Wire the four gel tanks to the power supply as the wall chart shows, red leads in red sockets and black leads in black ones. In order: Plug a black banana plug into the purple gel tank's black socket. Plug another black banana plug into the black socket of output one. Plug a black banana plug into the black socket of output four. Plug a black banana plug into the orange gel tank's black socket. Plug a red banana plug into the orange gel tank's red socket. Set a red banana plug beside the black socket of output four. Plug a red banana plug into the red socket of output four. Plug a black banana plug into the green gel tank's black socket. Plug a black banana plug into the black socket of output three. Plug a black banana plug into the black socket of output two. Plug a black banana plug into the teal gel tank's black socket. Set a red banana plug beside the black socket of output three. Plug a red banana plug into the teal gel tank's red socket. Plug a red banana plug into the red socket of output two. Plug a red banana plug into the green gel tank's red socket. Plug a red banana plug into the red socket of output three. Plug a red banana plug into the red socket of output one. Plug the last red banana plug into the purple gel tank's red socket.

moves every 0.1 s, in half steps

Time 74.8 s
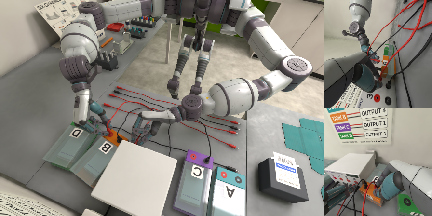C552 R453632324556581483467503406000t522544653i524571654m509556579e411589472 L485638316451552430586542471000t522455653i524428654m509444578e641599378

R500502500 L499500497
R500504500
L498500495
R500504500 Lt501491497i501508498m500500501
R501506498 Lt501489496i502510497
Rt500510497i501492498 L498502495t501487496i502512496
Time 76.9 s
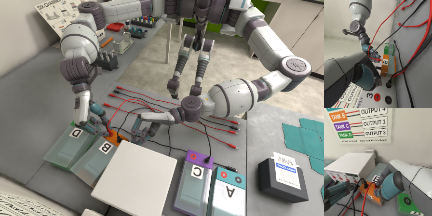C552 R453633324556581483467503406000t521545653i524571655m509556579e411589472 L485638314451552430586542471000t521448652i525432654m509445584e640599378

Lt501494498i501506498m500499497
Lt501493498i501507498m500499497
Rt503513496i502487495 Lt500503501i499497501m500501505
Rt502508498i501492497m500500499 Lt501500501i500500501m500501512
Ri501493498 Lt501500501i500502501
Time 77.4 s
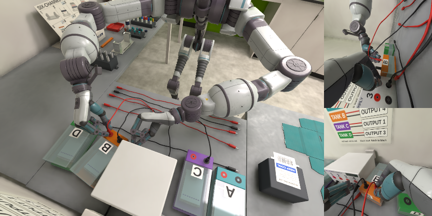C552 R453633324556581483467503406000t521545653i524571655m509556578e411589472 L485638314451552430586542471000t521450653i524431655m509446590e640599378

Rt501504499i500496499 Li501504500
Rt500501500i500499500m500500501 Lt501493498i501507498m500499500
R501500498t500500499i500499500m500500501 Lt502487496i502512496m500501496
Rt500499500i500500499 L500500500t501494498i501504498m500501496
R500500500i500500499 Lt501496499m500500496
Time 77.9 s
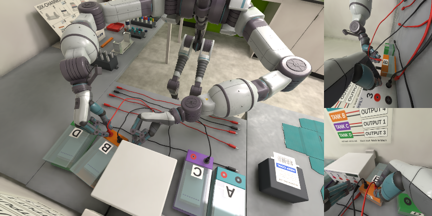C552 R453633324556581483467503406001t521543653i524572655m509556579e411589471 L485638314451552430586542471000t521449653i525433655m509446589e640599378

Rt500499500i500501500 Li501503499m500500496
Rt501501500m500498507 Li500503499
R503498499497500501500t501508498i501493498m500498512 Lt500497498m500500498
R510496498497500503500t502515496i502486495m500499507
R510498498497500503500t502518494i503483494m500500498 Lt501497499
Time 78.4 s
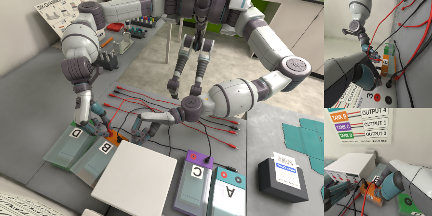C552 R454633324555582482467502406000t521545653i524571654m509554589e411589472 L485638314451552430586542471000t520449653i525433655m509446585e640599378

R505502498i503483494m500500496 Lt501497499
R503510497t504520493i504479492m500500496
R505516498t504524491i504476490m500500496
R505524498t505528488i505472487
R505532498t505531486i506469485m500500497
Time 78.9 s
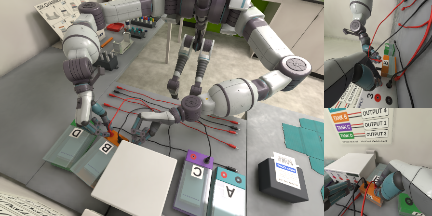C552 R454634324555582481467500406000t521547652i524570654m509555581e411590472 L485637314451552430586542471000t521449653i525433655m509446585e640599378

R505536498t505534484i507466483m500501497
R505534498t505534484i507466482 Lt501497499
R510528498 Li501502499
Ri506470484
Li501502500
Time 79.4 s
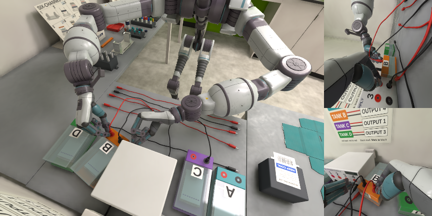C552 R453636324555581481466500406000t520554649i525566653m509556579e411591472 L485637315451552430586542471000t521449653i525433655m509446585e640599378

Rt502491504i499507502m500499503
Rt502501501i500497499m500499513
R511518496t502497502i499500500m500497507 L504500506t501500499i500501499m500500501
R511506496t501496501i500499500m500500501 L510492522t500506500i499495500m500500504
R509496495t501495501i500501500e502490496 L516482541t500511500i498491500m500500507
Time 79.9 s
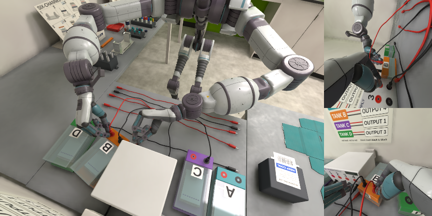C552 R454636324554582481467501406000t518552650i525569654m509554586e411591472 L486636318451552430586542471000t521452652i525430655m509446588e642598378

R508490497t501495501 L521472554t500510501i498491501
R507490499t503496501i500502500 L524460566498502495500i499495500
Rt504496501i500503500 L526454578495504487500
Rt505495501 L529460586492506479500
Rt505495500 L530478591490508473500e502360510
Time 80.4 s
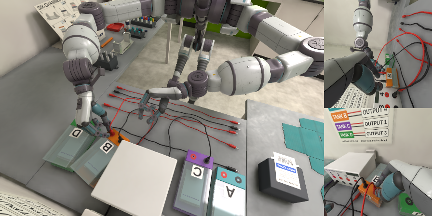C552 R454634324555582482467501406000t518545651i525572654m509554585e411589472 L493627339454553428589531467006t521461653i524423655m509446592e650579379

Rt505496500 L529510584489508471500
L525544575492508470500t500499500
R498496499t503500500 L518564557493508472500
R494492499t502502500 L510570535495506478500
R488482501 L505564518498504486500
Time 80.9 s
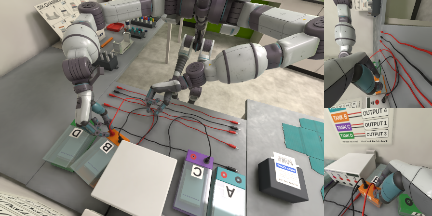C552 R454633324555582482467501406001t522542652i525572654m509554585e411589472 L498640354462557427591508459005t521460653i524423655m509446592e645561380

R485474504t500503500 L501550507e484520492
R484462506 L502530501e495518496
R481452507t498499501i499502501m500500503e497490503 L500512500500500500500e496506498
R479442508t498497501i499503501e495478506
R479432508t499497501
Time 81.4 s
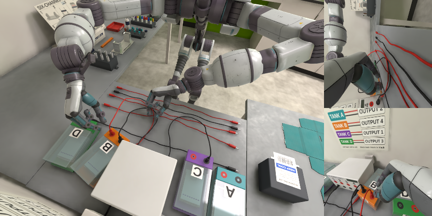C552 R449620326555582481467501406002t521542652i524575655m509554588e410585474 L498646355463557427591507459005t521460653i524423655m509446592e643564379

R484428506t500498501i500502500m500500503
R492438503t500498501
R496448500m500500503
R498460499m500500503
R498476499e501482503 L500500500
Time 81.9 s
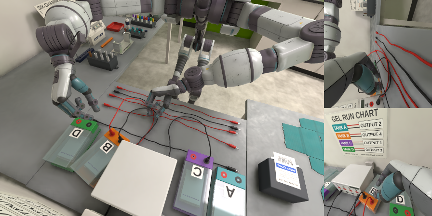C552 R447606326555582481467501406005t521540653i524576655m509554591e410579474 L498645355463557427591507459005t521460653i524423655m509446592e643564379

Re501488498
hold
hold
R500498500
hold
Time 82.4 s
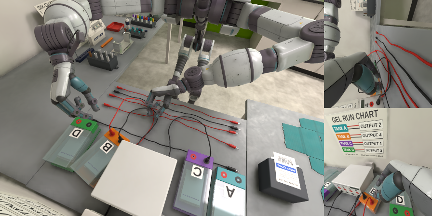C552 R447605326555582482467501406005t521540653i524576655m509554592e410578474 L498645355463557427591507459005t521460653i524423655m509446592e643563379

L499504502
L497516505
L497528507
L498530504
L500524500
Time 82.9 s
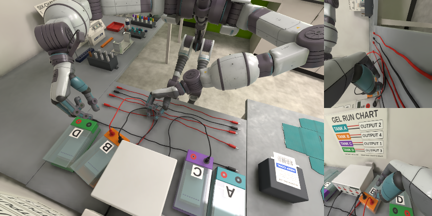C552 R447605326555582482467501406005t521540653i524576655m509554592e410578474 L498651356463557427591507459005t521460653i524423655m509446592e643568378

L500516500
L498510499
L496506494
L492504488i500501500
L488500479
